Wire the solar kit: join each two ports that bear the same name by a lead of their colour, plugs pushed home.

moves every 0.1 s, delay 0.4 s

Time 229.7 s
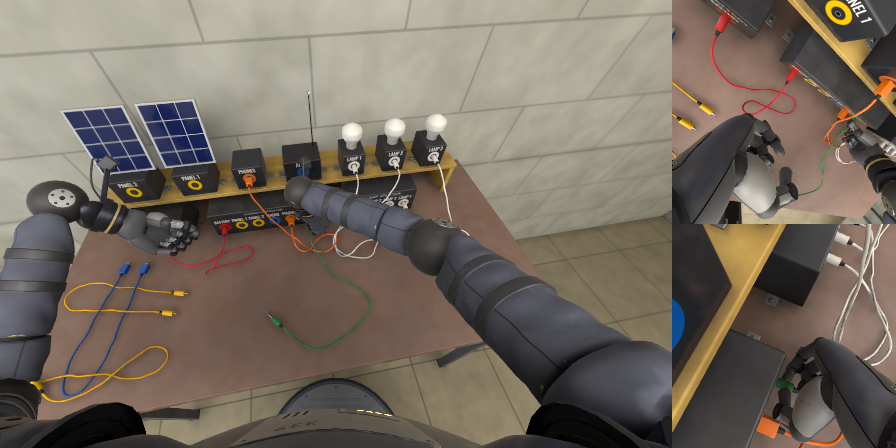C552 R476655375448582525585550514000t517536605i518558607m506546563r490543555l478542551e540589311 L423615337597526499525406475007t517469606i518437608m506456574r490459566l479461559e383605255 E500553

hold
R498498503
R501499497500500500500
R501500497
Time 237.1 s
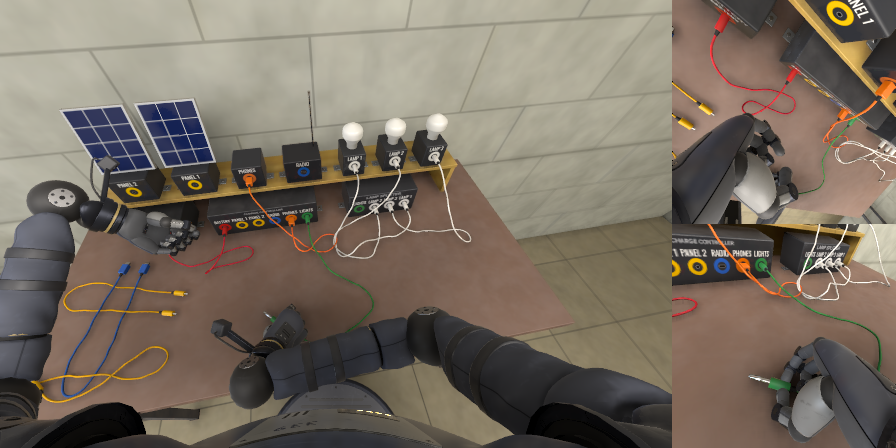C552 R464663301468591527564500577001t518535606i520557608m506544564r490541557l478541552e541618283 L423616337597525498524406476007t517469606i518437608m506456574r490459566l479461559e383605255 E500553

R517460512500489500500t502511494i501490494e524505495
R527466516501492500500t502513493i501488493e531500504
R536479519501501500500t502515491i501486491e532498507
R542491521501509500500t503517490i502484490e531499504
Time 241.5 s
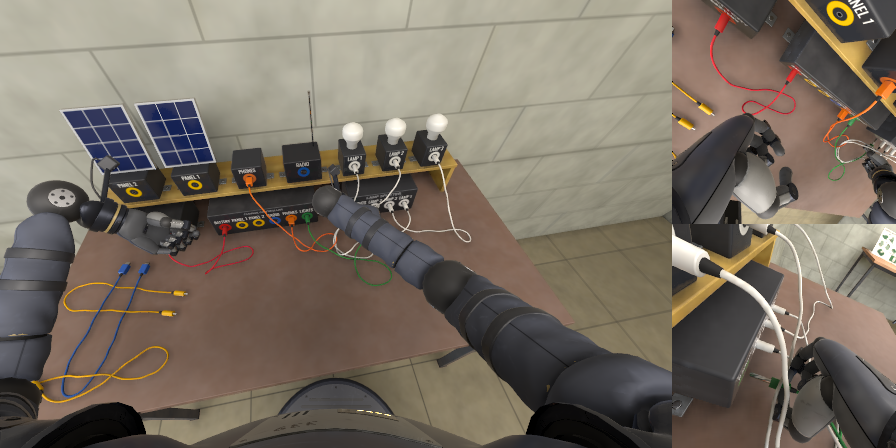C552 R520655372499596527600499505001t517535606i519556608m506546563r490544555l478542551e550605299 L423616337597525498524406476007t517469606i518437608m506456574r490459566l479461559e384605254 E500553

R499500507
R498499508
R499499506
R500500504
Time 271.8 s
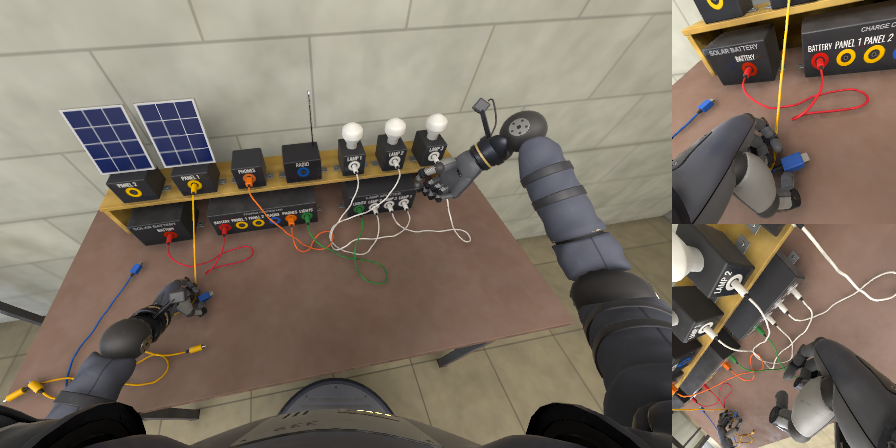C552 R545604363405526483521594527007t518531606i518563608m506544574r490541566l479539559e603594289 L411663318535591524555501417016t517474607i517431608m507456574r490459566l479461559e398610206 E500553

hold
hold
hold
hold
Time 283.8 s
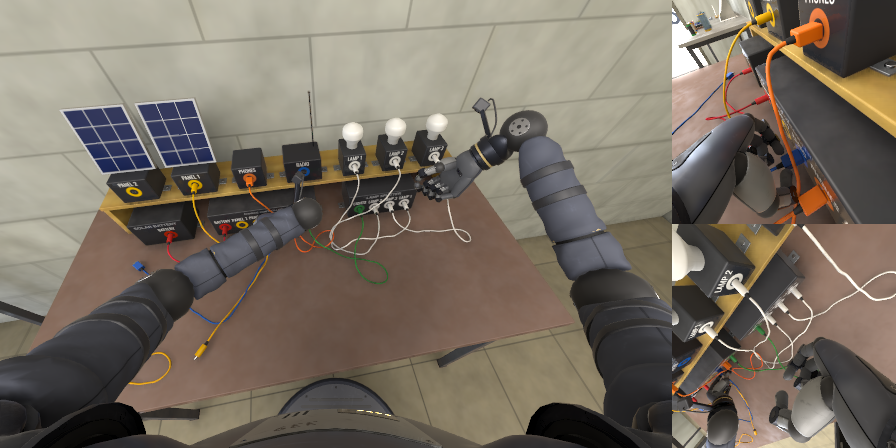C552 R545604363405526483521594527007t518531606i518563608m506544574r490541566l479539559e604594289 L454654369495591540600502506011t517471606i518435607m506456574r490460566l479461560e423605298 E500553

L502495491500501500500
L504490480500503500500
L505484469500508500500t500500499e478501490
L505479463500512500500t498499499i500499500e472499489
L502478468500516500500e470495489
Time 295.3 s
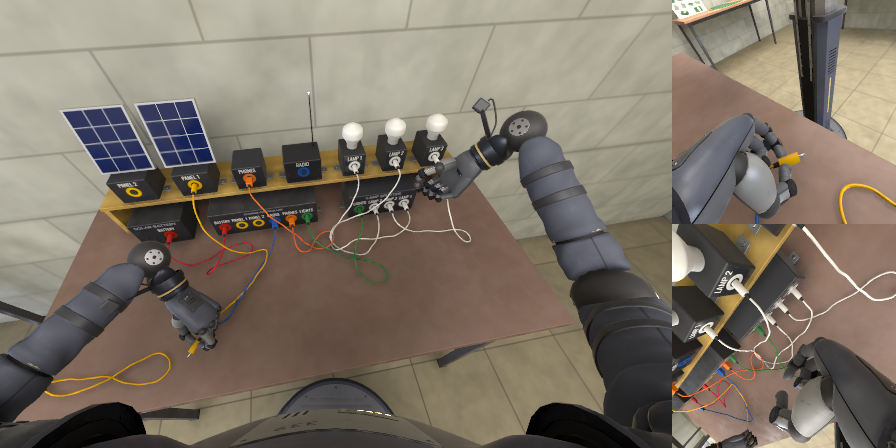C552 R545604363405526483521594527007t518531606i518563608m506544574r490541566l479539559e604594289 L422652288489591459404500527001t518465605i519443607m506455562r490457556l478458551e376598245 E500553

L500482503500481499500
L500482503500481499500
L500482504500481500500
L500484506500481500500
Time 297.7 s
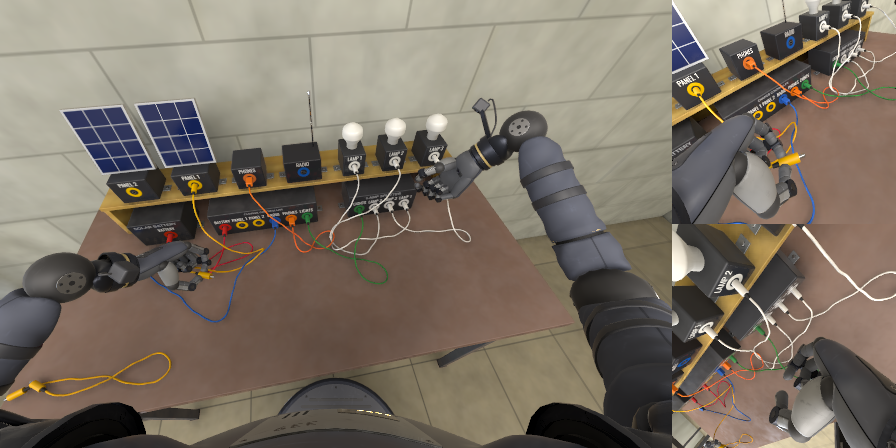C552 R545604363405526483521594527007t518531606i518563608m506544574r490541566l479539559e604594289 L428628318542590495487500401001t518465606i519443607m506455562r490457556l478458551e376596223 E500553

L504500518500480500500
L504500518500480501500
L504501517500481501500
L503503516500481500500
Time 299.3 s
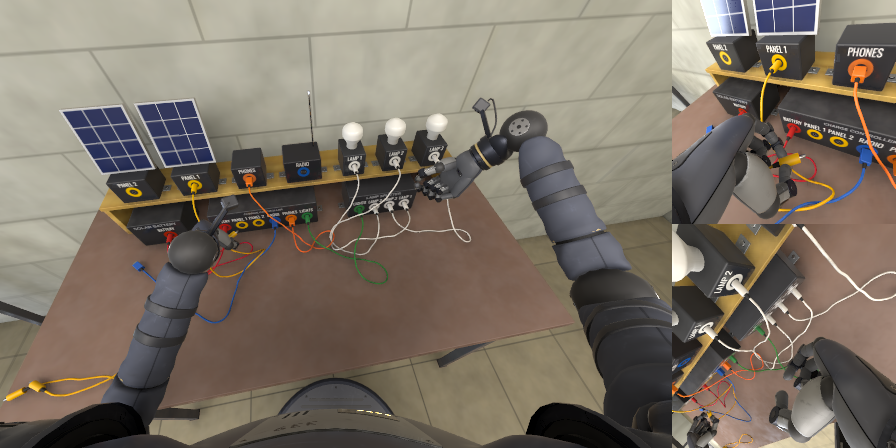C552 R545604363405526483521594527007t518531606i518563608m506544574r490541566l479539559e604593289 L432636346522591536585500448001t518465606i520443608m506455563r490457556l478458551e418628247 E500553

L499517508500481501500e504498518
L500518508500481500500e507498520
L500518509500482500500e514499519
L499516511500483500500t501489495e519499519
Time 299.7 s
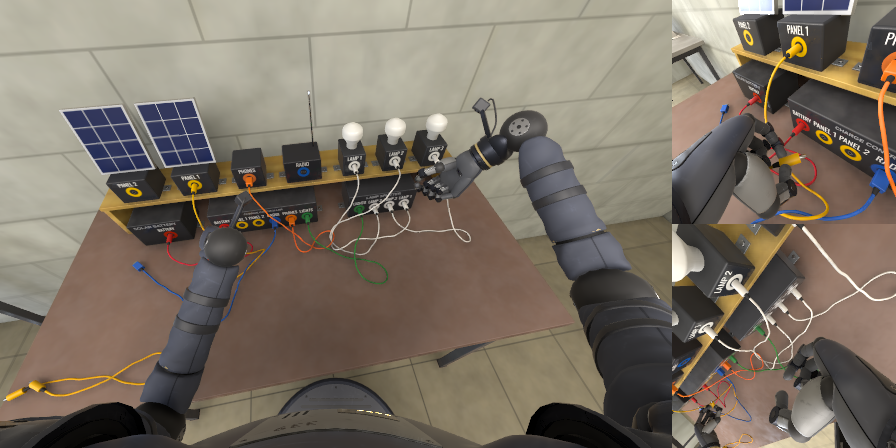C552 R545604363405526483521594527007t518531606i518563608m506544574r490541566l479539559e603594289 L432643349513591540595499470001t518465606i520443608m506455563r490457556l478458551e426629250 E500553

L499514513500484500500
L499510515500488500500
L498507514500493500500
L498503509500497500500
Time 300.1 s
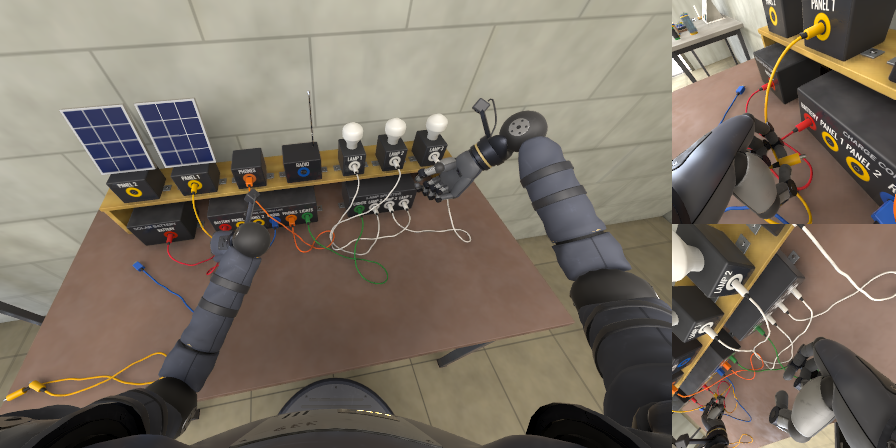C552 R545604363405526483521594527007t518531606i518563608m506544574r490541566l479539559e604594289 L432651352501590543600500498001t518465606i520443608m506455563r490457556l478458551e429629258 E500553

L499501503
hold
hold
L499499502499498500500
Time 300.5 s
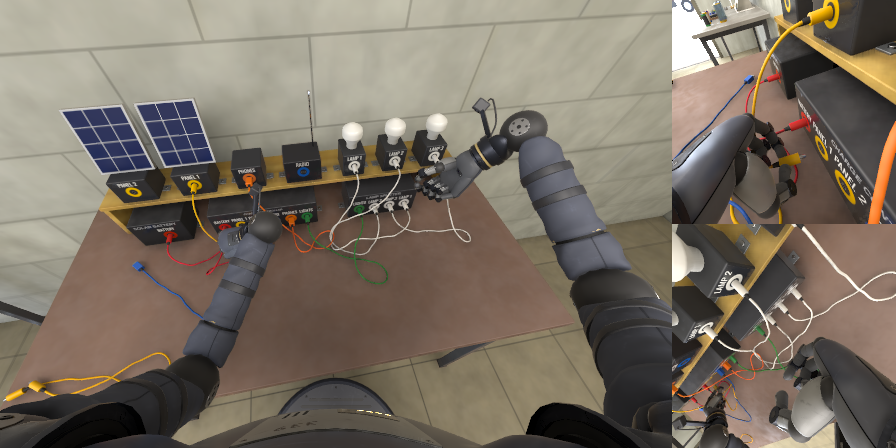C552 R545604363405526483521594527007t518531606i518563608m506544574r490541566l479539559e603594288 L431656359493591542599500517001t518465606i520443608m506455563r490457556l478458551e437627267 E500553

L499499505499495500500
L500499507499495500500
L500500506499496500500
L499500506
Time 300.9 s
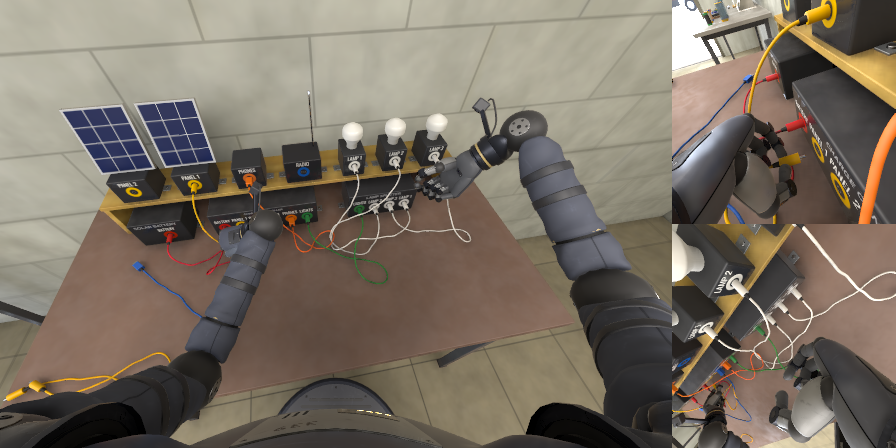C552 R545604363405526483521594527007t518531606i518563608m506544574r490541566l479539559e603593289 L431656359493591542599500517001t518465606i520443608m506455563r490457556l478458551e437627268 E500553

L499500506
L499499507
L500500508
L500500509
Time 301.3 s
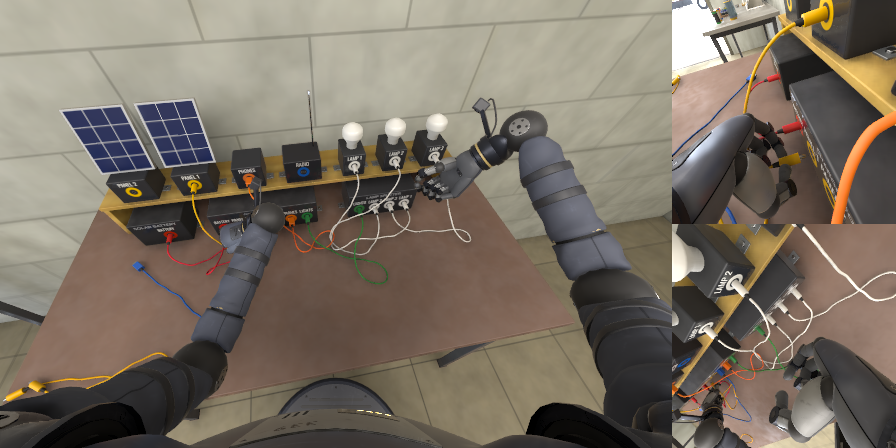C552 R545604363405526483521594527007t518531606i518563608m506544574r490541566l479539559e603593288 L430655361490591540597500523001t518465606i520443608m506455563r490457556l478458551e439625271 E500553

L500499509i501512494
L501499510t502487493i502514492
L502500509t502484492i502515491
L502500510t503483490i503517489
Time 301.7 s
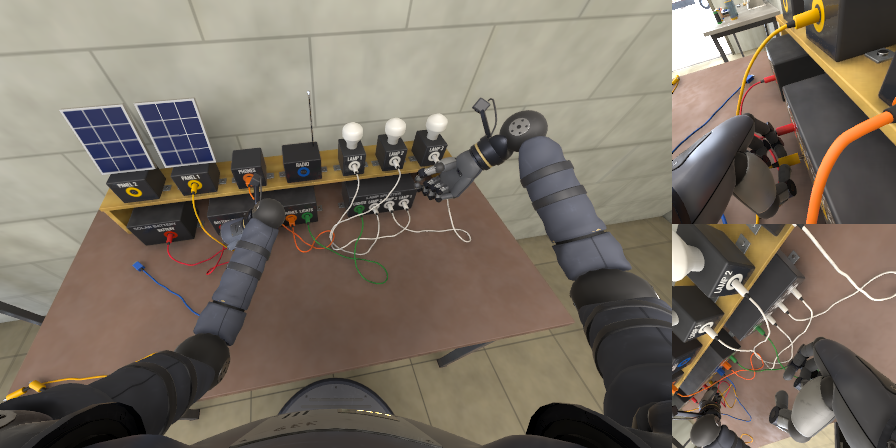C552 R545604363405526483521594527007t518531606i518563608m506544574r490541566l479539559e603594289 L430655365490591539597500524001t517465606i520443608m506455563r490457556l478458551e440624275 E500553

L502500511t504481489i504519487
L502500511t505480487i504521485
L502500511t505480488
hold
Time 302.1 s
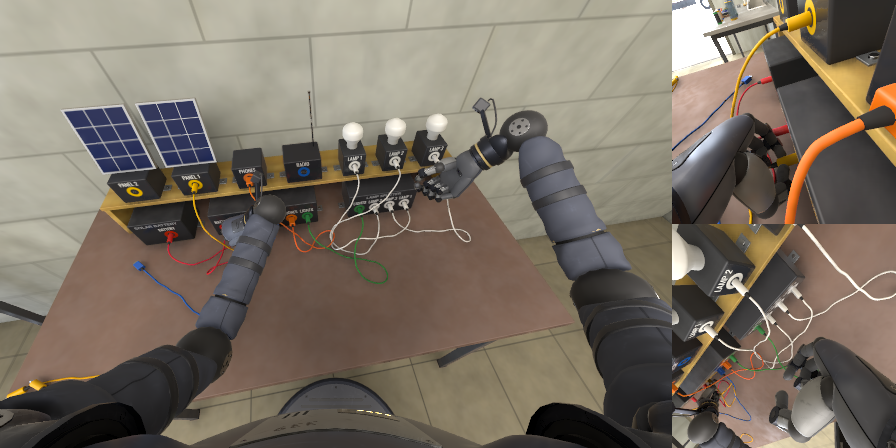C552 R545604363405526484521594528007t518531606i518563608m506544574r490541566l479539559e604594289 L430655367490591539597501524000t516464605i518443608m506455563r490457556l478458551e440623277 E500553

hold
L501500504
L500500498
L500500496500500500500
L501500498
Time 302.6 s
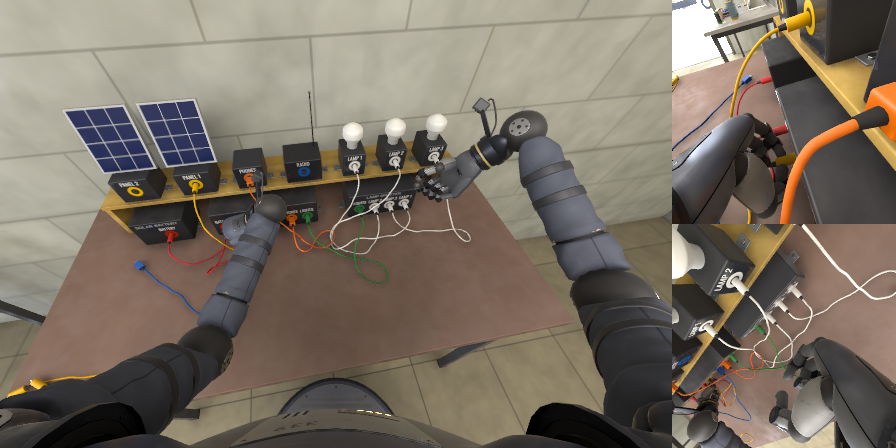C552 R545604363405526484521594528007t518531606i518563608m506544574r490541566l479539559e604594290 L430655368490591539597501525000t515463605i518442608m506455563r490457556l478458551e441623278 E500553

L502499505
L502499511t503481488i504520487
R499500501 L500499507500500500500t503486492i503515491m500500502r500501502l500501501e498497506
R500501503 L500500501t503497499i501504497m500501507r500502505l501502505e495500499
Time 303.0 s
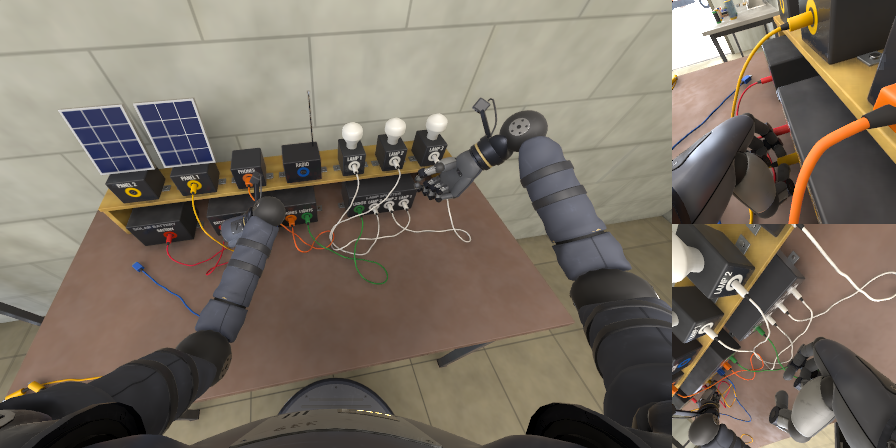C552 R545604363405526483521594527007t518531606i518563608m506544574r490541566l479539559e604593288 L430655365490591540597500524000t517464606i519443608m506455563r490457556l478458551e440624275 E500553

L500500500t502504502i499496500m500500508r500504507l501501506
L500500500t501505502i499495500m500501507r500502507l501502507
Lt501505502i499495500m500500505
R500500499 Lt501503500r500499503
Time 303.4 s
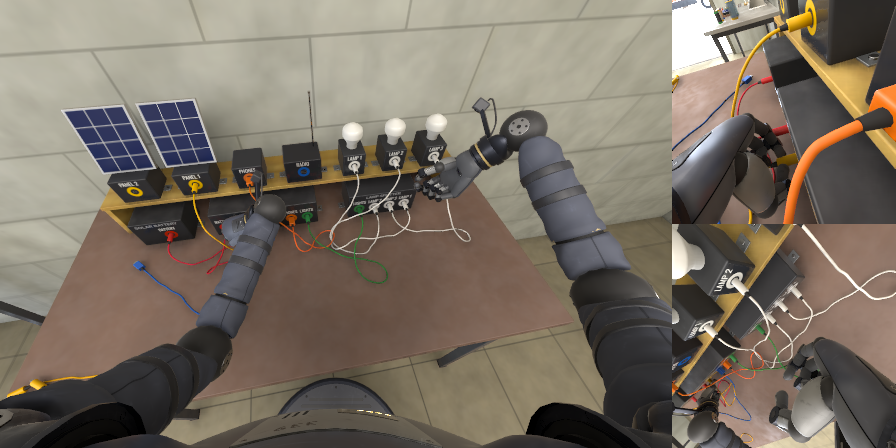C552 R545604363405526483521594528007t518531606i518563608m506544574r490541566l479539559e603594289 L430655367490591540597500525000t516464606i518442608m506456566r490458558l478459552e440623277 E500553

Lt500501499i500499500r500500502l500500501
Lt500500499i500501500
L499500500
hold
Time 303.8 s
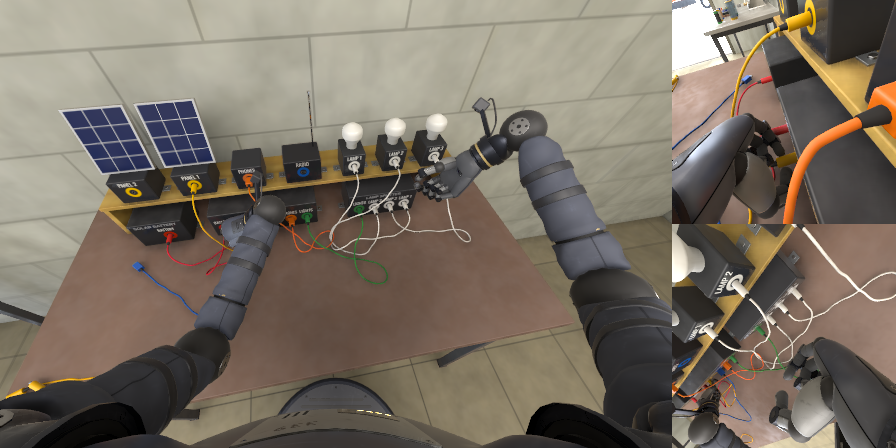C552 R545604363405526483521594527007t518531606i518563608m506544574r490541566l479539559e603593289 L430655366490591540597500525008t518469607i518436608m506456574r490460565l479461559e440623276 E500553

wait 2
Le492499501
Le479496506
Le470492509
Le468489511
Le469486512
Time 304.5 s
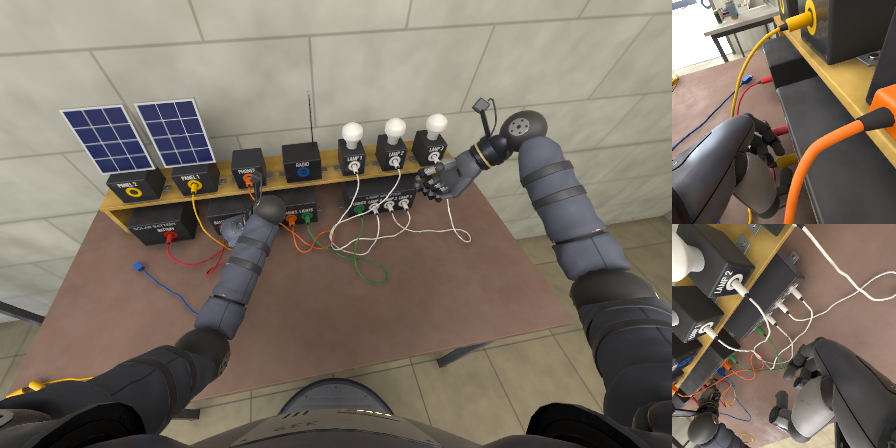C552 R545604363405526483521594527007t518531606i518563608m506544574r490541566l479539559e603594289 L430655366490591540597500525008t518469606i518437608m506456574r490460566l479461560e438623276 E500553

Le471485513
Le473483514
Le475482514
Le477480515
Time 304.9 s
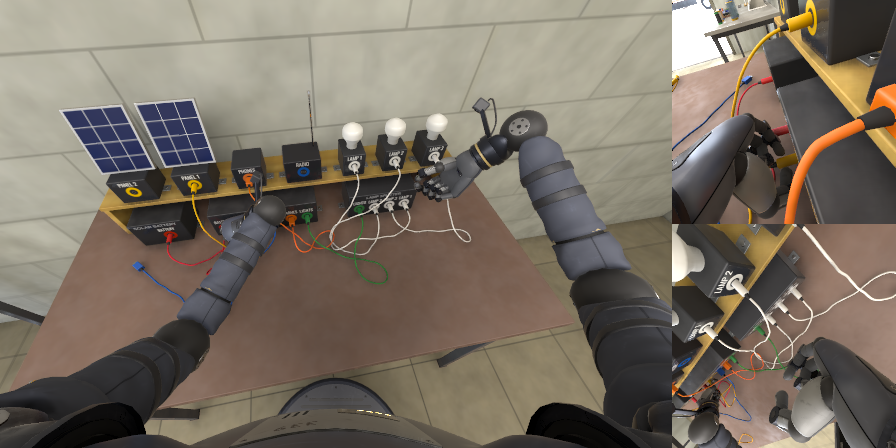C552 R545604363405526483521594527007t518531606i518563608m506544574r490541566l479539559e604593289 L430655366489591540597501525008t518469606i518437608m506456574r490460566l479461560e426619281 E500553

Le480479515
Le484481513
hold
hold
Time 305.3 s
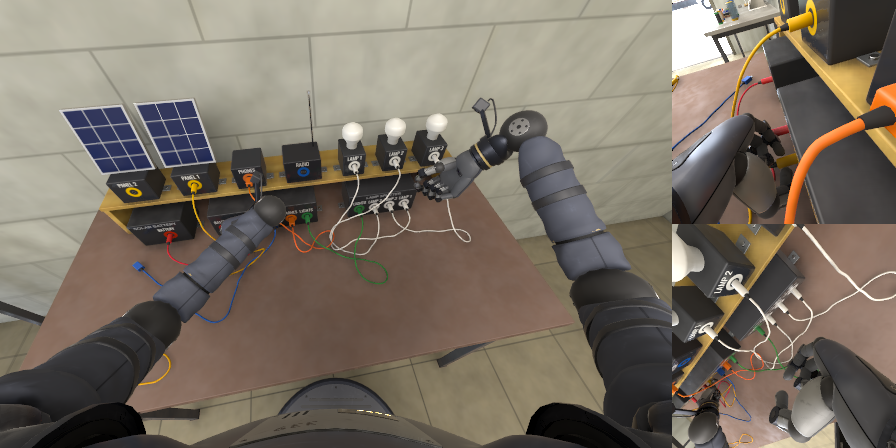C552 R545604363405526483521594527007t518531606i518563608m506544574r490541566l479539559e603594289 L430655366489591540597501525008t518469606i518437608m506456574r490460566l479461560e415611287 E500553

hold
L502495490
L503491480
L503490479
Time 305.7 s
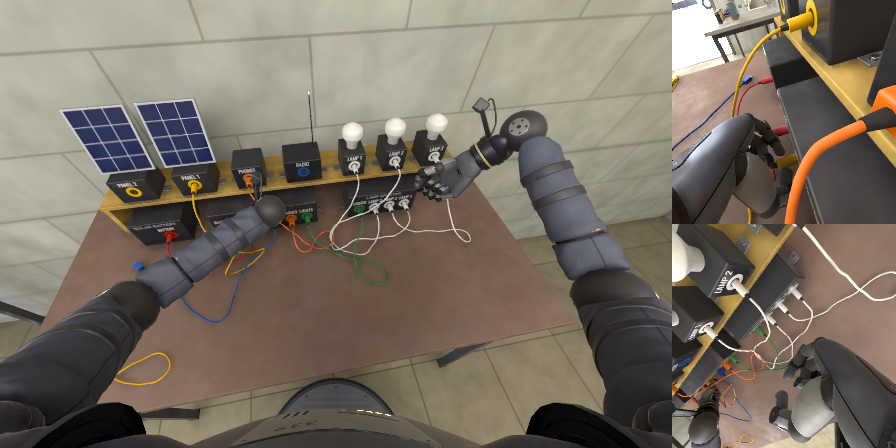C552 R545604363405526483521594527007t518531606i518563608m506544574r490541566l479539559e603593289 L430655366489591540597501525008t518469606i518437608m506456574r490460566l479461560e411606291 E500553

L502490482e491500493
L504489486501501500500e487491501
L504490486e477469516
L501491484e475462520
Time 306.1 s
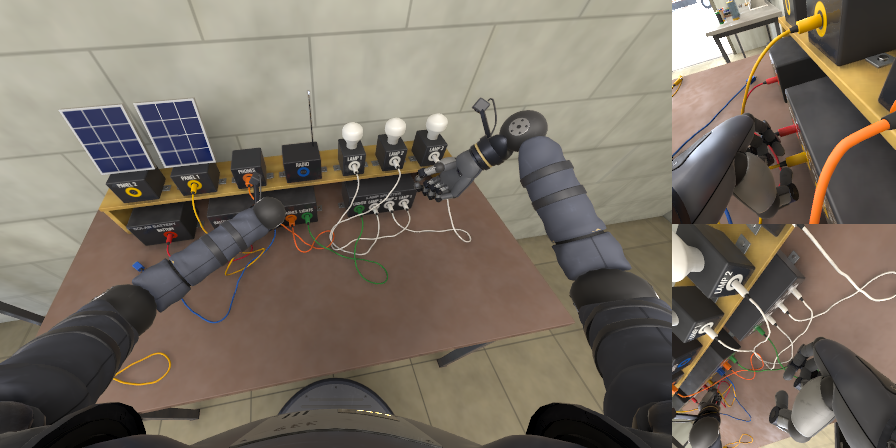C552 R545604363405526483521594527007t518531606i518563608m506544574r490541566l479539559e603593289 L430653361490591540597500525008t518469606i518437608m506456574r490460566l479461560e408607288 E500553

L497484481499503500500t499505500i499495500e475464512
L496470476499510500500e469462504
L491460475499515500500t500504500e463459496
L484461479499518499500i500498500e461464484
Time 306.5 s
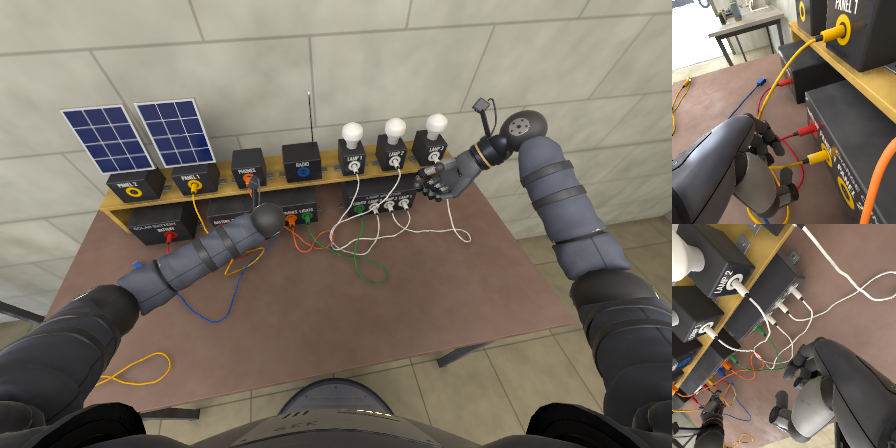C552 R545604363405526483521594527007t518531606i518563608m506544574r490541566l479539559e603594289 L432648354490591541597500523008t518469606i518437608m506456574r490460566l479461560e400597292 E500553

L475468484499512499500e464470477
L465478487500498500500
L457488489500486500500
L451495490500481500500
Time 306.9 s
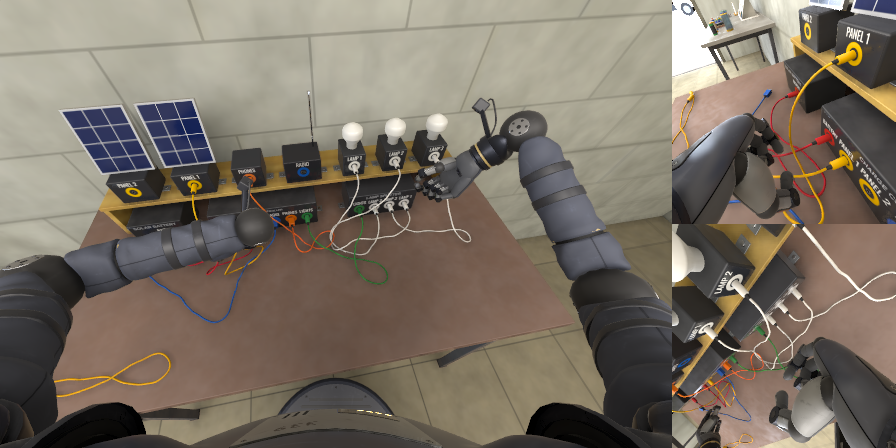C552 R545604363405526483520594527007t518531606i518563608m506544574r490541566l479539559e603594289 L429635345496591541600501508015t517474606i517432608m506456574r490460566l479461560e385582290 E500553

L447499490500481500500
L446500490500481500500
L446500490500481500500e485484479
L447500491500481501500
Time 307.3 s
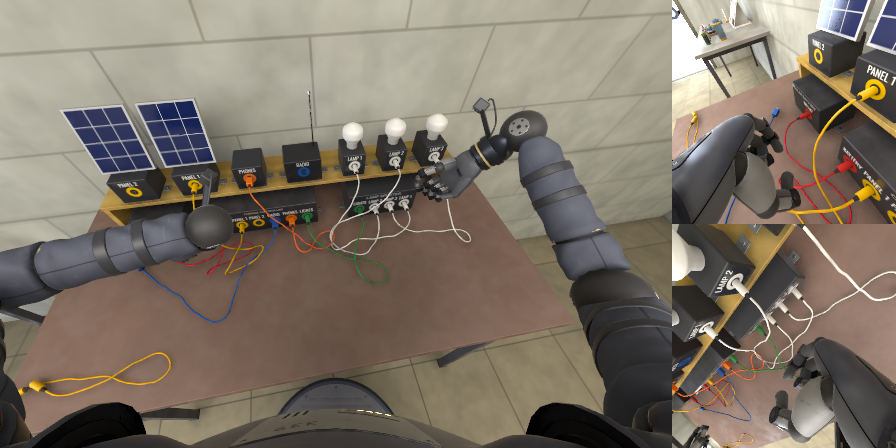C552 R545604363405526483521594527007t518531606i518563608m506544574r490541566l479539559e604594289 L416628340496591541599500510015t517474606i517431608m506456574r490460566l479461560e377576282 E500553

L449504493500481501500
L455511495500481500500
L463521499501481500500e502511497
L472532505501480500500e511532503
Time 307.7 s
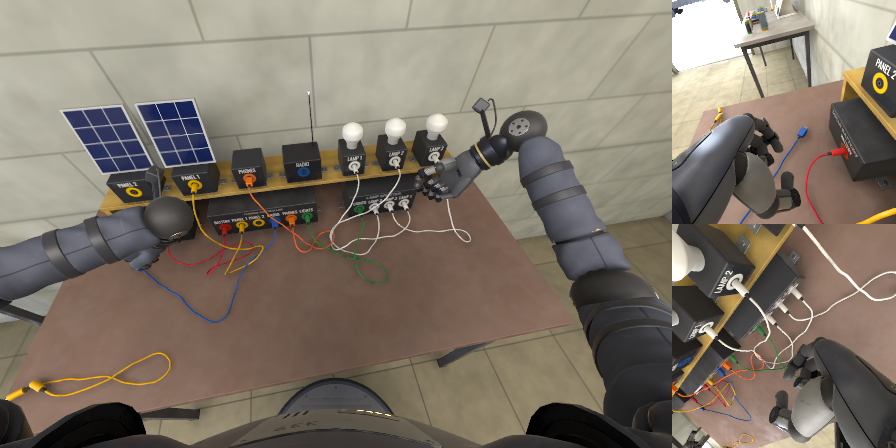C552 R545604363405526483521594527007t518531606i518563608m506544574r490541566l479539559e604594289 L393627335485591539593499538015t517474606i517431608m506456574r490460566l479461560e369570272 E500553

L481541508500481500500e519544508
L487543508500483501500e523543511
L492539506500487501500e522535510
L497530503500493501500e516524506
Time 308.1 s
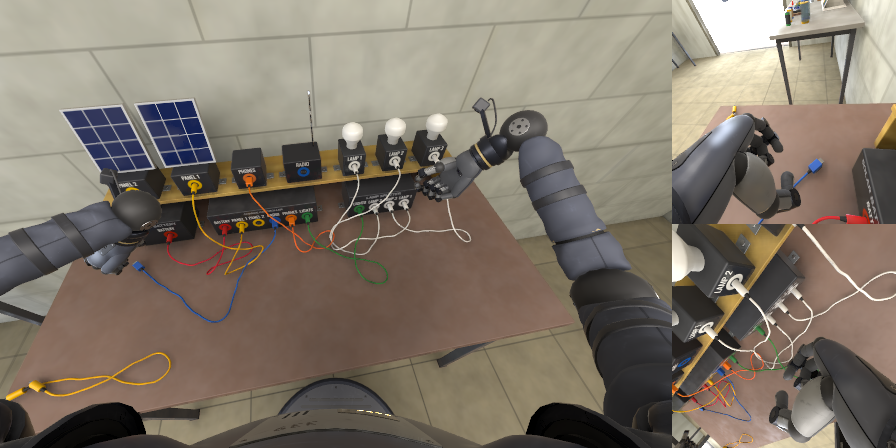C552 R545604363405526483521594527007t518531606i518563608m506544574r490541566l479539559e604594289 L371634334473591532576499565015t517474606i517431608m506456574r490460566l479461560e369574268 E500553

L500519501e509513503
L500508500e503505500
L500501500500500500500
hold
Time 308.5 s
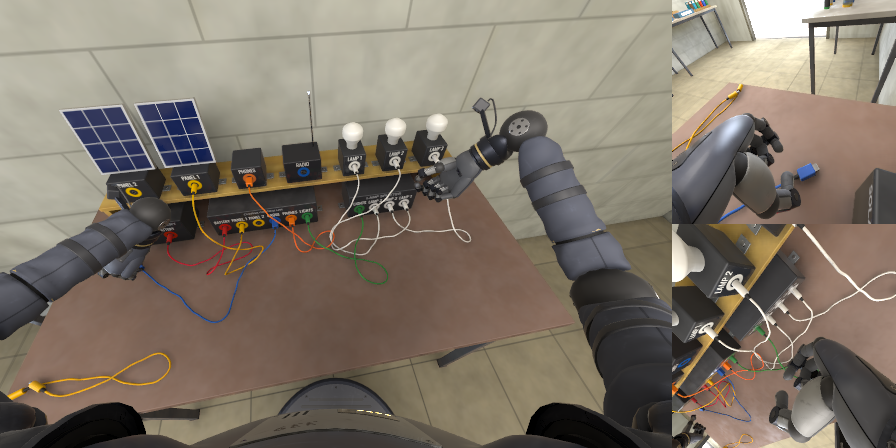C552 R545604363405526483521594527007t518531606i518563608m506544574r490541566l479539559e604594288 L365651336466591525559500581015t517474606i517431608m506456574r490460566l479461560e377589272 E500553

L501500500
hold
hold
L501499500
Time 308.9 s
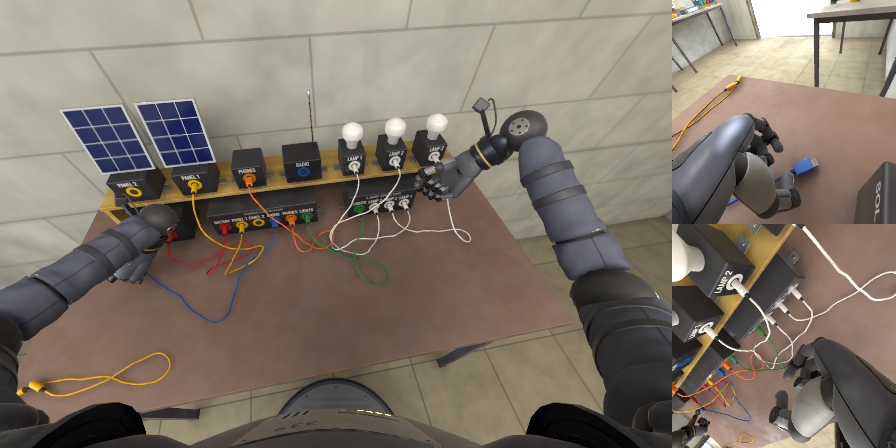C552 R545604363405526483521594527007t518531606i518563608m506544574r490541566l479539559e604593289 L365654336466591525558500581015t517474606i517431608m506456574r490460566l479461560e378590272 E500553

hold
L501500501
hold
L500500500
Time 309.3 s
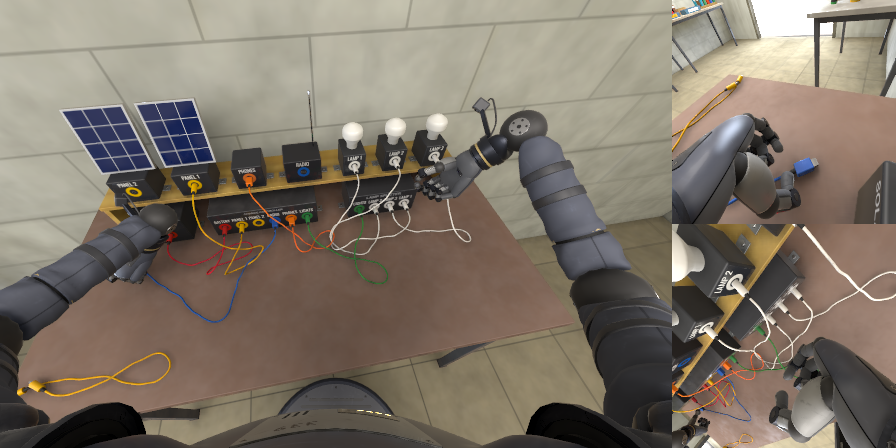C552 R545604363405526483521594527007t518531606i518563608m506544574r490541566l479539559e604593289 L365654336466591525558500581015t517474606i517431608m506456574r490460566l479461560e378590272 E500553

hold
L499504500
L497510502500499500500
L496515503
L496516504
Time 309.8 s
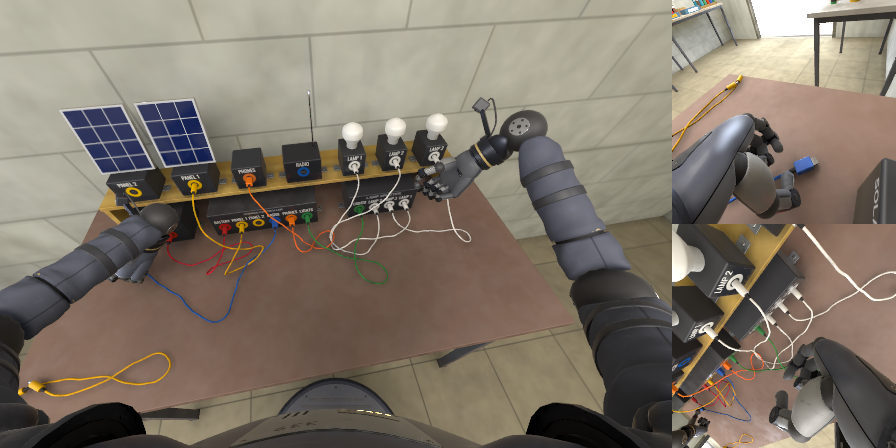C552 R545604363405526483521594527007t518531606i518563608m506544574r490541566l479539559e603593289 L366654337466591525558500581015t517474606i517431608m506456574r490460566l479461560e378590272 E500553

L498514502500499500500
L498509501
L499506501
L499504501
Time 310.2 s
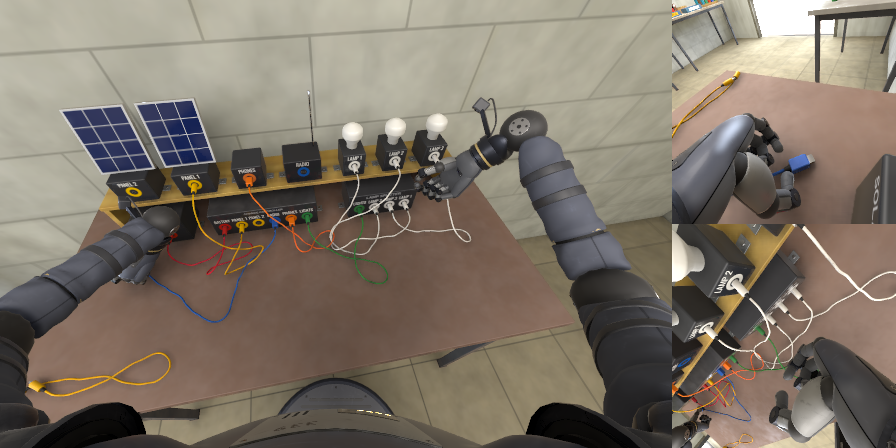C552 R545604363405526483521594527007t518531606i518563608m506544574r490541566l479539559e604593289 L364660338465591524558500582015t517474606i517431608m506456574r490460566l479461560e381593274 E500553

hold
hold
Lt500497500i500503500
Lt500495500i500505500
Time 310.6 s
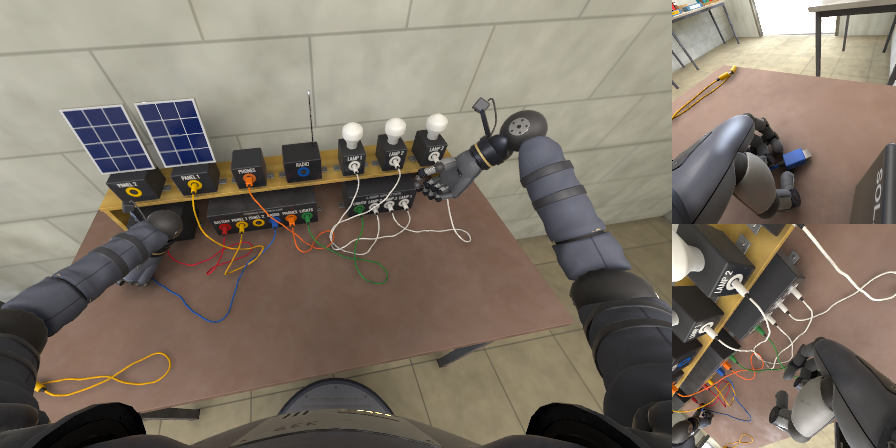C552 R545604363405526483521594527007t518531606i518563608m506544574r490541566l479539559e603593289 L363663338465591524557500582015t517474606i517431608m506456574r490460566l479461560e382594275 E500553

hold
Li501505500
Li501505500
Lt500499500i501505500
Lt500498500i500505500
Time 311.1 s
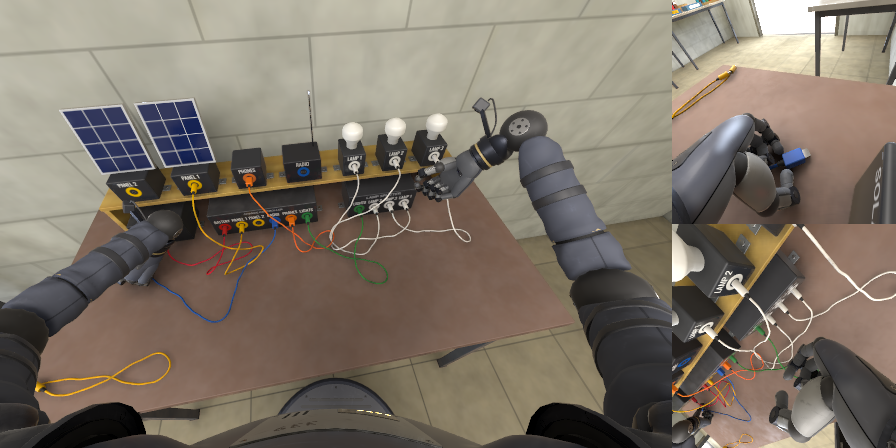C552 R545604363405526483521594527007t518531606i518563608m506544574r490541566l479539559e603593289 L363663338465591524557500582010t518470606i518435608m506456574r490460566l479461560e382594275 E500553

Lt500499499i500502499
Lt501490496i502509495m500500498r500499498l500500498
Lt502483491i504515490m500500497r500500497l501500497
Lt501486493i502513492m500500497r500500497
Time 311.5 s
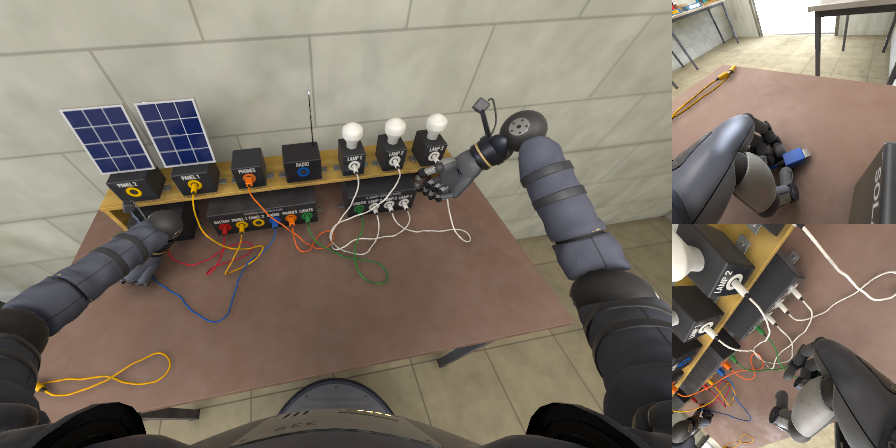C552 R545604363405526483521594527007t518531606i518563608m506544574r490541566l479539559e603593289 L363663338465591524557500582006t518469606i518440608m506456574r490460566l479461560e382594275 E500553

Lt501487493i503512493m500500497r500500497l501499497
Lt500490494i502510494m500500497r500500497
Lt500490495m500500497r500500497l500500498
Lt500493496i500509495m500500497r500500497l500500498
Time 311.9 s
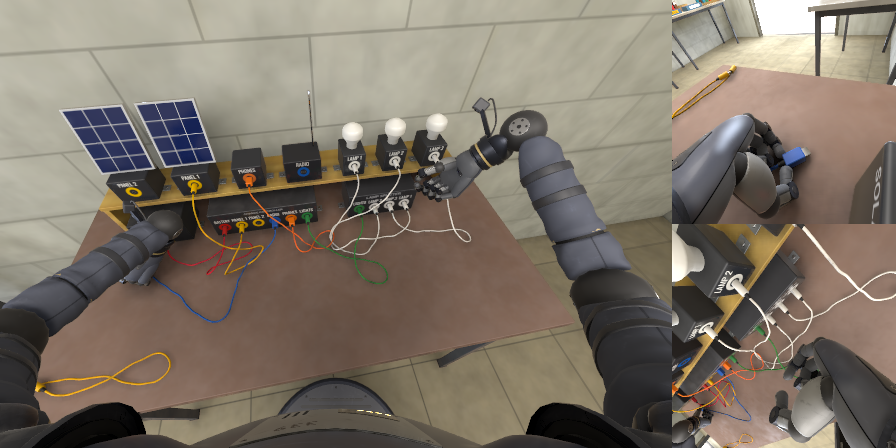C552 R545604363405526483521594527007t518531606i518563608m506544574r490541566l479539559e603593289 L363663338465591524557500582004t518468606i518441607m507456572r490460564l479461557e382594275 E500553

Lt500491495i502511494m500500497l500500498
L500500500t501487493i503514492m500500497r500499497l500499498
L500491499500501500500t500491495i502511494m500500497l500499498
L501480498500503500500t500493496i502509496m500500497
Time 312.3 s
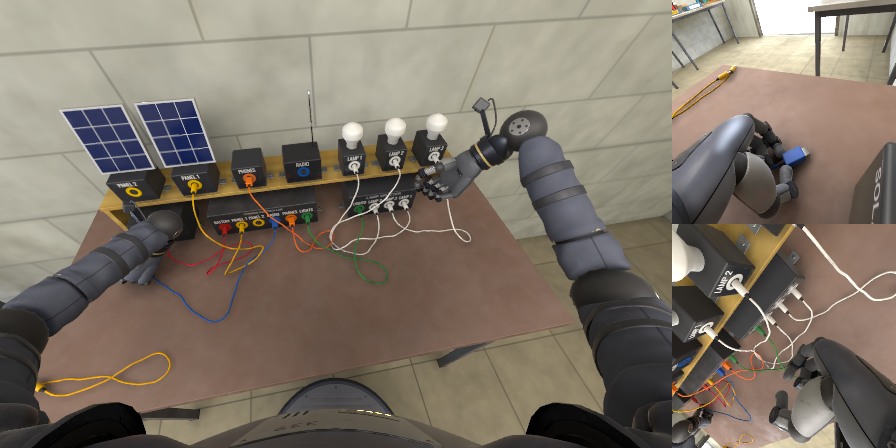C552 R545604363405526483521594527007t518531606i518563608m506544574r490541566l479539559e603593289 L363663338465591524557500582004t518467606i518440607m507456567r490460560l479460554e382594275 E500553

L507471490501508500500i502509495m500499498r499499499l500499499
L514466481500514500500
L518466475500517500500t500492495i502510494r499499499
L521469474500518500500t500489494i502512493r500499499
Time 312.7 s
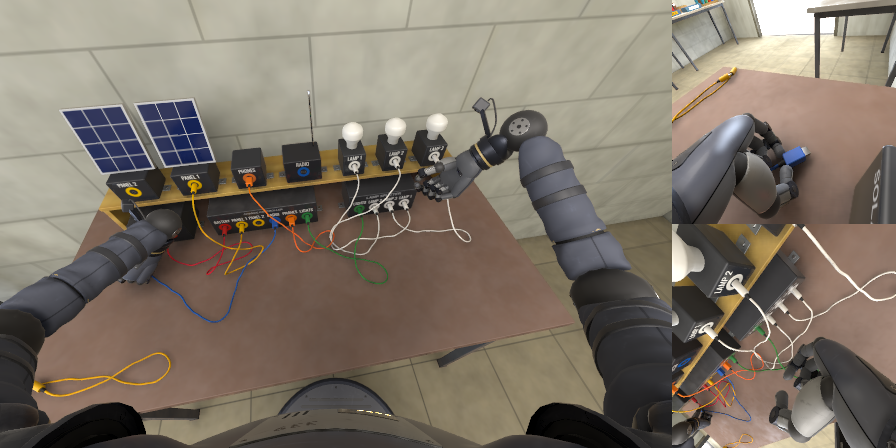C552 R545604363405526483521594527007t518531606i518563608m506544574r490541566l479539559e604593288 L364659338466591525559500581004t519467606i518440608m507456563r491459557l479459552e380592273 E500553

L524474475500519500500t500487493i502514492
L526479479500519500500t501485491i503516490r500499499e485474483
L530485484499519499500t501483489i503517488
L535489489499519499500t502481488i504519487r500499500
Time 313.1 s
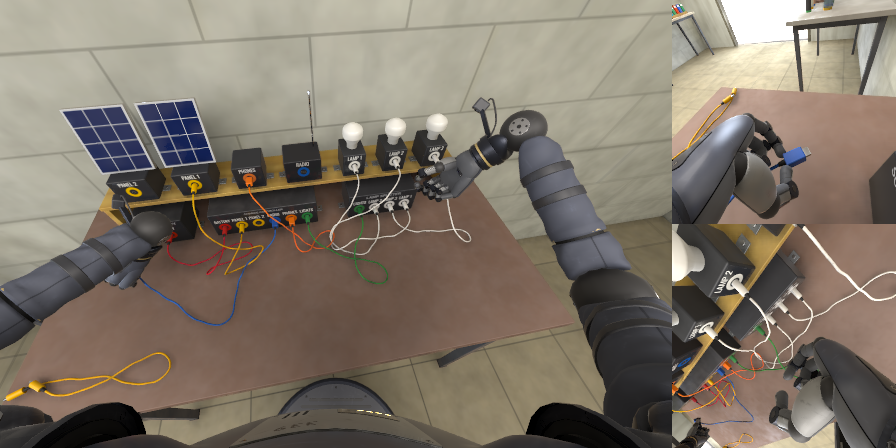C552 R545604363405526483521594527007t518531606i518563608m506544574r490541566l479539559e604593289 L371645329472590533576500565004t518467606i519440608m507455562r490458556l478458551e370583262 E500553

L540495494500519500500t501482489i504518488
L542499498500518500500t500487492i503514491m500500499r500499499l500499499
L544500499500518500500t500491494i502510494m500499499
L544500500500519500500t500493495i502509495
